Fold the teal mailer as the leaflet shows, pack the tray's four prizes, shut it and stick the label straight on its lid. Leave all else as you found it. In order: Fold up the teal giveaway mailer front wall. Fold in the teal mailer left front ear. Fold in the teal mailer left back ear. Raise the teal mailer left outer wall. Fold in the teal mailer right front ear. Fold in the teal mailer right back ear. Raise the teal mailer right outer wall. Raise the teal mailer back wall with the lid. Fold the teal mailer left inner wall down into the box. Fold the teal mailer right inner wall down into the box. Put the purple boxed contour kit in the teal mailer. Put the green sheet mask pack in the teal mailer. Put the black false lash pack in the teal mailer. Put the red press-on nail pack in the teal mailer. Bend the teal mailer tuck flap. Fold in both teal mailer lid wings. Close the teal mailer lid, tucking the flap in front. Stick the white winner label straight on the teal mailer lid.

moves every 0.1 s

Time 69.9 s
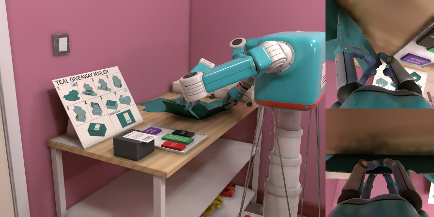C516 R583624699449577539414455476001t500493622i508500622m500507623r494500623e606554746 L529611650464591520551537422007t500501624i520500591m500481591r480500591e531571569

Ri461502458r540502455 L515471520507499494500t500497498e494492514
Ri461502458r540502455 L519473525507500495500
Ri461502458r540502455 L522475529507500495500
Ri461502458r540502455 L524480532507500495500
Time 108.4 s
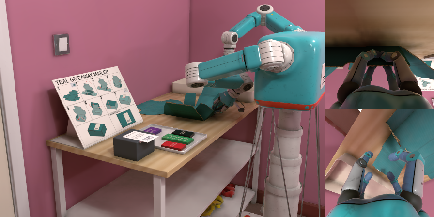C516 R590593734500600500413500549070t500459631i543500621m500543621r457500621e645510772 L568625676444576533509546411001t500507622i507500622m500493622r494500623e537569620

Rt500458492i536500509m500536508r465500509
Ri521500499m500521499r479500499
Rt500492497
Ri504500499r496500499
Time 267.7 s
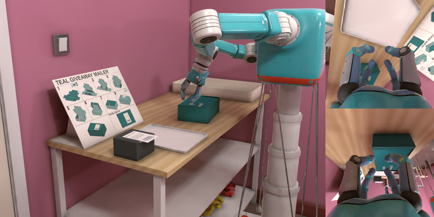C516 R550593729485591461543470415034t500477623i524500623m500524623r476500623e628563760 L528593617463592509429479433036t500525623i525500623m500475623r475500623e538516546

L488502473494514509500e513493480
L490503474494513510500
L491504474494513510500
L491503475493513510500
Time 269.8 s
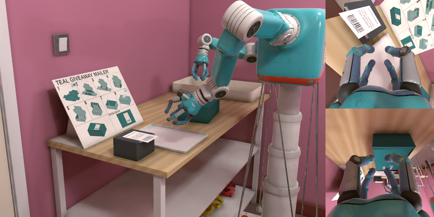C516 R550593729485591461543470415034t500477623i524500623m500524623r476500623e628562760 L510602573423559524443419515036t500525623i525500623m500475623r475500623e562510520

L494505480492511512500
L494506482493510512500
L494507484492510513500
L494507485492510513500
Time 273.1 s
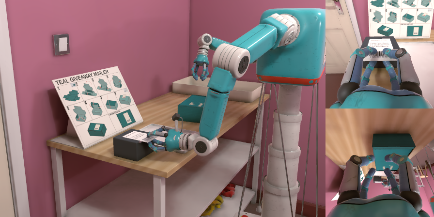C516 R550593729485591461543470415034t500477623i524500623m500524623r476500623e628562760 L492616554414509551531430564022t500517623i517500624m500482623r482500623e557541527

Lt500495500i494500500m500505500r505500500
Lt500495500i494500500m500506500r506500500
Lt500495500i494500500m500506500r506500500
Lt500495500i493500500m500506500r506500500
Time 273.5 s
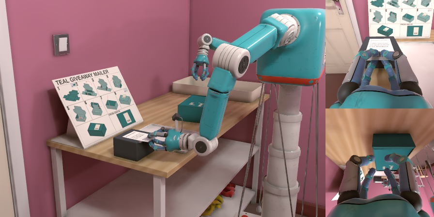C516 R550593729485591461543470415034t500477623i524500623m500524623r476500623e628562760 L492616554414509551531430564010t500511623i511500624m500488624r487500624e557541527

Lt500495499i493500499m500506499r506500499
Lt500494500i493500499m500506500r506500500
Li497500499m500506500r506500500
L501496500t500496497i491500495m500507496r507500496
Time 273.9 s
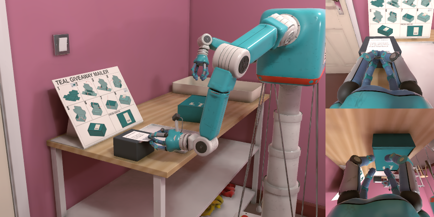C516 R550593729485591461543470415034t500477623i524500623m500524623r476500623e628562760 L493616554414509550531430564003t500508625i508500625m500491625r492500625e557541527

L501493500t500490492i482500488m500516489r516500489
L502490499t500484488i474500482m500523482r523500482
L504489498t500488492i481500487m500517488r517500488
L504486498t500489493i482500488m500516489
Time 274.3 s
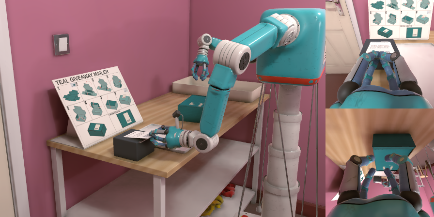C516 R550593729485591461543470415034t500477623i524500623m500524623r476500623e628562760 L493613554414509550531430564000t500506622i506500624m500494623r494500623e557537525

L503482498m500515490r515500490
L503479498
L503479498
L503486499
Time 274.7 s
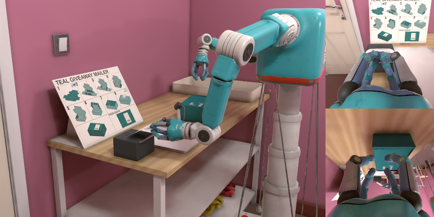C516 R550593729485591461543470415034t500477623i524500623m500524623r476500623e628562760 L494605553414509550531430564000t500506622i506500623m500493623r493500622e559529522

hold
hold
L500499500
L501498500
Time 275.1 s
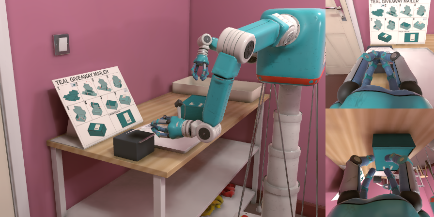C516 R550593729485591461543470415034t500477623i524500623m500524623r476500623e628562760 L494604553414509551531430564000t500506622i506500623m500493623r493500622e559528522

L502491502
L503485507
L508487517500499499500e500486499
L514491528500498499500e498491501
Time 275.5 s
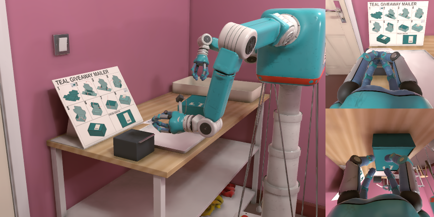C516 R550593729485591461543470415034t500477623i524500623m500524623r476500623e628562760 L496600555414509550530430564000t500506622i506500623m500493623r493500622e559524521

L518495535499497499500e497496502
L520497540499497499500
L521498542500497499500
L521498543500497499500
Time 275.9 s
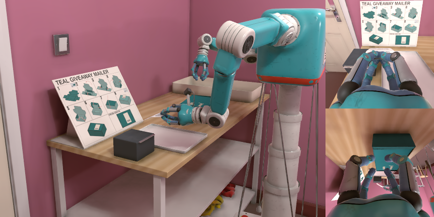C516 R550593729485591461543470415034t500477623i524500623m500524623r476500623e628562760 L504598574412511546525430566000t500506622i506500623m500493623r493500622e558524523

L521498543499497499500
L521497542499497499500
L521498542500498498500
L521498542500498499500e487524519
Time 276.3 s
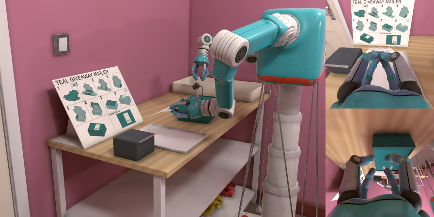C516 R550593729485591461543470415034t500477623i524500623m500524623r476500623e628562760 L514598593410514542521430568000t500506622i506500623m500493623r493500622e554532527

L521498542499497499500t500488493i483500489e486526522
L521498543499497499500e487530526
L521499542500498499500
L521498543500498499500
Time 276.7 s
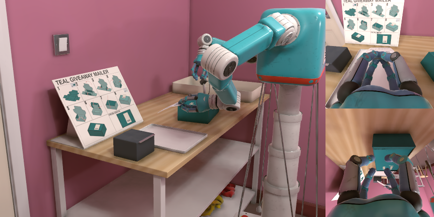C516 R550593729485591461543470415034t500477623i524500623m500524623r476500623e628562760 L523598612409516538517430569000t500506623i506500624m500493623r493500622e548545538

L522499543500498500500
L521499542
L521500542e498531540
L522500542500500501500e504533538
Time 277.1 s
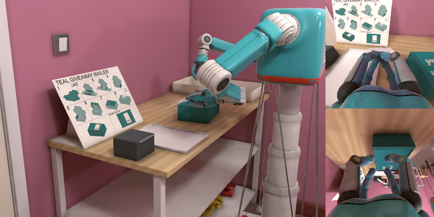C516 R550593729485591461543470415034t500477623i524500623m500524623r476500623e628562760 L532598630408516536515430570000t500506623i506500624m500493623r493500622e547560554

L523501542500500502500e517540531
L522501541501500502500e528543525
L522500541e528537528
L522500541501500501500t500487491i482500488m500516489r516500489e526531532
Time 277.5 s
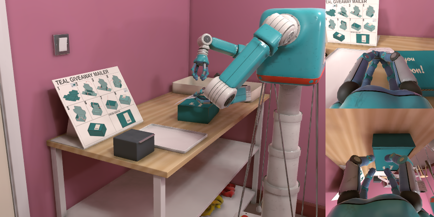C516 R550592729485591461543470415034t500477623i524500623m500524623r476500623e628562760 L542598649408514536516430569000t500506623i506500624m500493623r493500622e556577567

L522501543501500502500t500488492i483500490m500515491r515500490e526527535
L521501542e522520539
L521500541500501501500
L521500541501501502500
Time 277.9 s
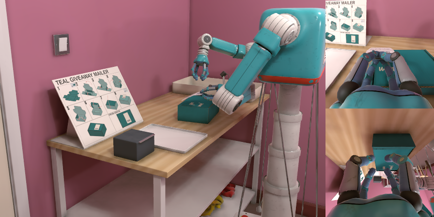C516 R550593729485591461543470415034t500477623i524500623m500524623r476500623e628562760 L551599668407512536518430569000t500506622i506500624m500493623r493500622e566586585

L520500538
L519500535500500501500
L516500530500500501500
L513499525
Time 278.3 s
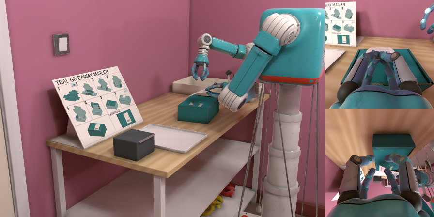C516 R550593729485591461543470415034t500477623i524500623m500524623r476500623e628562760 L559600684407509536519430569000t500506622i506500624m500493623r493500622e574588600

L511499521
L509500516
L505499508501501501500
L502499502
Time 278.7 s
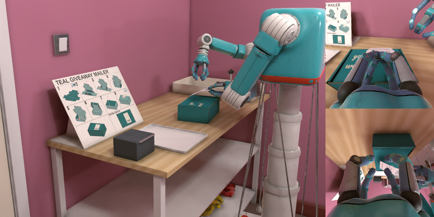C516 R550593729485591461543470415034t500477623i524500623m500524623r476500623e628562760 L562600691407509536520429568000t500506622i506500624m500493623r493500622e578588607

L501499500500500500500
hold
R500499498501500500500 L500500500500500499500
R498500491503500499500 L497504499498499496500
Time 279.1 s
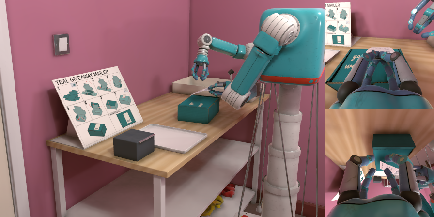C516 R550593729485591461543470414034t500477623i524500623m500524623r476500623e628562760 L562600691407509536520429568000t500506622i506500624m500493623r493500622e578588607

R496502483505500498500 L495509499497498492500
R494505474508500497500 L496513500497498491500
R492506467511500496500 L498514500496499490500
R490507462513500495500 L499512499497499491500
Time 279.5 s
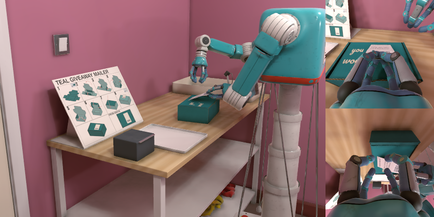C516 R547595718489595472541479411034t500477623i524500623m500524623r476500623e621561754 L560606691409523533509431572000t500506622i506500624m500493623r493500622e579589607

R489508458514500494500 L500509499498500494500
R489510458514500494500 L501505500499500497500
R490513463512500495500
R493519474508500497500
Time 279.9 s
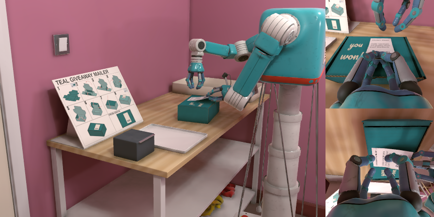C516 R543599703497599490540492409034t500477623i524500623m500524623r476500623e608557739 L560609691410529532504432573000t500506622i506500624m500493623r493500622e580589607

R497524484505500499500
R499523493 Lt500487492r515500491
R500520498501500500500
R501516500
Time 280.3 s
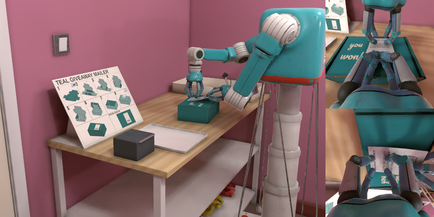C516 R541611697499600497540498409034t500477623i524500623m500524623r476500623e606559733 L560609691410529532504432573000t500506622i506500624m500493623r493500622e580589607

R501511500 L500498499
R501507500t500499500i501500501
Ri502500501 Lt500488492i481500487m500518488r518500488
Rt500497501m500500501 Lt500489493i483500489m500516490r515500490
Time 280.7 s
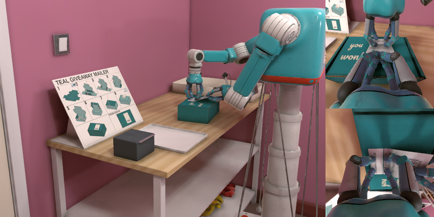C516 R541612698498600498540499408032t500478622i522500622m500524622r476500623e606560733 L560609691410529532504432573000t500506622i506500624m500493623r493500623e580589606

R502506499 Lt500488492i481500488m500518488r517500488
Rt500496502i503500502 Lt500500498i497500497m500519487r519500487
Ri504500502 Lt500506499i504500500m500512493r512500493
Rt500496502 Li504500500
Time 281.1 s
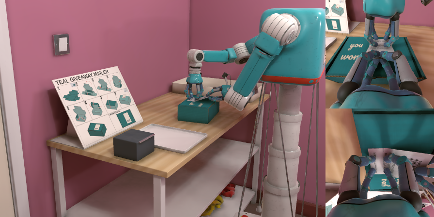C516 R541612698498600498540499408031t500478622i522500622m500523623r477500623e606560733 L560609691410529532504432573002t500509622i508500623m500494622r494500622e580589606

Ri505500502 Lt500506499i504500500
Rt500495502m500502501 Lt500507499i504500500
Ri506500502r499500500 Lt500509501i504500500
Lt500509502i504500500
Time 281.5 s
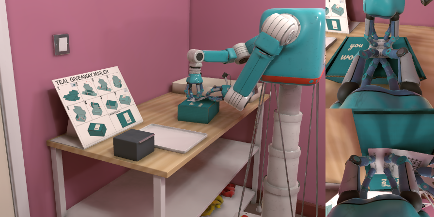C516 R541612698498600498540499408031t500478622i522500622m500523623r477500623e606560733 L560609691410529532504432573010t500517621i512500624m500494622r494500622e580589606

Rt500494503 Li504500500
Ri507500502m500503501 Li504500499
Li504500499
Rt500493503i508500502 Li504500499
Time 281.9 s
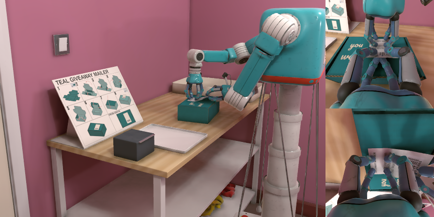C516 R541612697498600498540499408032t500478622i522500623m500523623r476500623e606560733 L560609691410529532504432573016t500523623i516500623m500494622r494500622e580589606

Ri508500503m500503502 Li505500500
Li506500500
Ri509500503m500503502
Rt500492503m500504501
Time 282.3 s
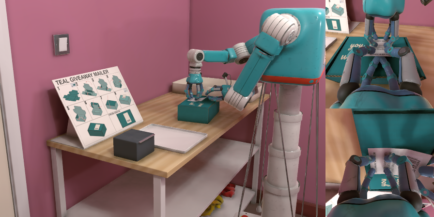C516 R541612697498600498540499408032t500477623i522500623m500523624r476500623e606560733 L560609691410529532504432573016t500523623i522500623m500494622r494500622e580589606

hold
hold
Rm500500499 L501498500
Rt500492503m500498499 L502497499
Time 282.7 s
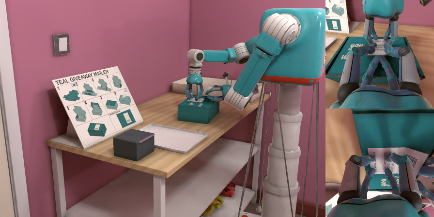C516 R541612697498600498540499408036t500477623i524500623m500526624r476500623e606560733 L561608691410529532504432573016t500523623i523500623m500494622r494500622e580589606

L504497499
L505499498
L507499498
Rt500492503 L507499498
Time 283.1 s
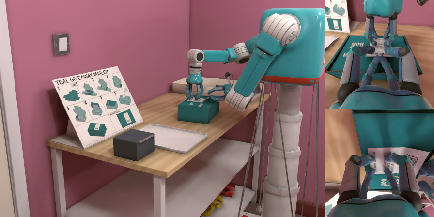C516 R541612697498600498540499408034t500477623i524500624m500524623r476500623e606560733 L564608690410529532504432573016t500523623i523500623m500494622r494500622e581590606

L508499498
L508500497
Ri506500501 L508500497
L508499497
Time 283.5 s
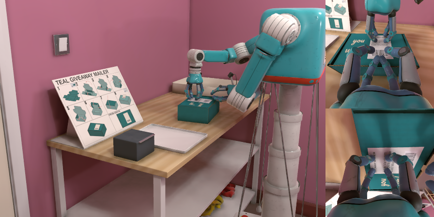C516 R541612697498600498540499408034t500477623i525500624m500524623r476500623e606560733 L567608688410529532504432573016t500523623i523500623m500494622r494500622e583591606

Rt500491502 L508499498
Ri504500501 L507499498
L507499497
Ri503500501 L506499498
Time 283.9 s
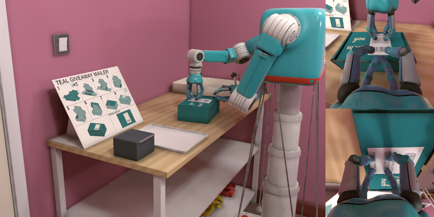C516 R541612697498600498540499409035t500476623i526500623m500524623r476500623e606560733 L571608687410529532504432573016t500523623i523500623m500494622r494500622e584591605

Ri502500502 L503500499
Rt500499501i497500500m500495499r504500499
Rt500505499i491500497m500490496r509500497
Rt500509497i486500495m500486494r513500495
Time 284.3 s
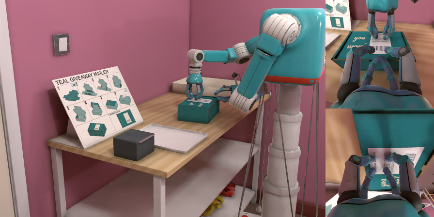C516 R541612698498600498540499408027t500478622i522500622m500519621r481500621e606560733 L571608687410529532504432573016t500523623i523500623m500494622r494500622e585591605

Ri488500496m500490496
Rt500496502i504500502m500507503r493500503
Rt500491504r490500504 L499497495t500503500i503500501m500483501r483500501
Rt500489505 L496495488m500479501r479500501e500505486
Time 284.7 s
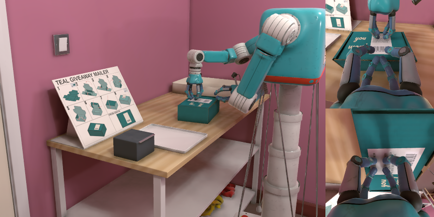C516 R541613697498600498540499409024t500482620i518500621m500519622r481500621e606560733 L571607685410529532504432573022t500525623i524500623m500490622r490500622e584591605

Rt500489505i508500503m500506502r493500503 L493493481t500503500m500480501r480500501e499506477
Rt500488505i508500503m500505501r493500502 L489491475500500499500e492504473
R501501502t500488505i508500503m500505501r493500502 L484490470499500497500i501500500m500495500
R500494502t500487505 L480490466497500494500
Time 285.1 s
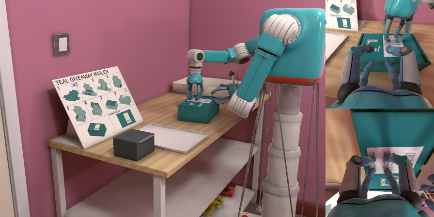C516 R541612697498600498540498409034t500477623i525500624m500525623r475500623e606560733 L565604673411533532502433574040t500527623i526500623m500474623r474500623e581593593

R505489501t500488504i506500502m500501500r498500501 L477490464497501492500
R513486496t500495501i500500499m500499500r501500500 L475490463497501491500
R519490492t500505498i497500499r502500500 L475490463496500490500
R520499492t500507497r502500499 L475490464496500490500
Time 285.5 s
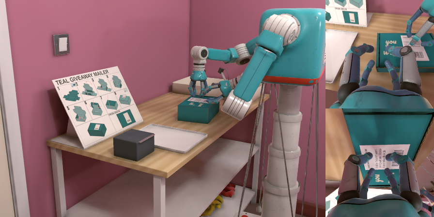C516 R546608695498600497540498408042t500470626i526500624m500525623r475500624e608561736 L555601659417545531495437577040t500527623i527500623m500474623r473500623e573590576

R516507495t500506498 L476491467496501491500e479482466
R507509497t500503499 L478492469496500491500e479480468
R502509498 L480493472497500492500
R501508499 L482493476497500493500
